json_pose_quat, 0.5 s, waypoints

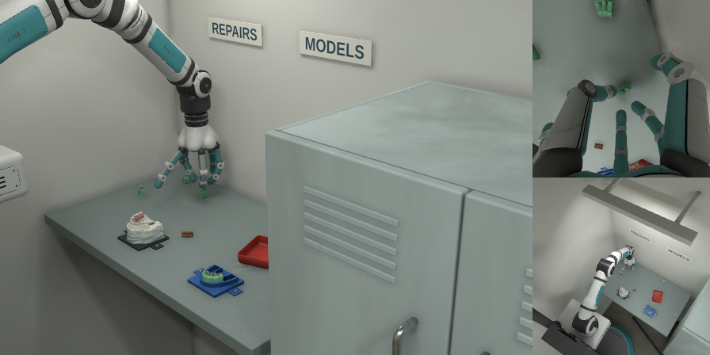R 709 65 55, 0 0 -100, 6 -100 0, 33, tips 0 -24 147, 72 -23 147, 15 20 147, -14 20 147, -111 -36 129. Base. Camera -341 -1144 695, 68 63 -37, 67 -74 -2
{"arm": {"position": [0.709, 0.065, 0.055], "rotation": [0.002, 0.999, 0.032, -0.001], "gripper": 0.033, "thumb": [0.000, -0.024, 0.147], "index": [0.072, -0.023, 0.147], "middle": [0.015, 0.020, 0.147], "ring": [-0.014, 0.020, 0.147], "little": [-0.111, -0.036, 0.129]}, "base": [0.000, 0.000, 0.000]}

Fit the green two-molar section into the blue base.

{"arm": {"position": [0.709, 0.063, 0.055], "rotation": [-0.003, 0.999, 0.032, -0.002], "thumb": [0.000, -0.023, 0.147], "index": [0.071, -0.023, 0.147], "middle": [0.014, 0.019, 0.147], "ring": [-0.015, 0.020, 0.146], "little": [-0.112, -0.036, 0.129]}}
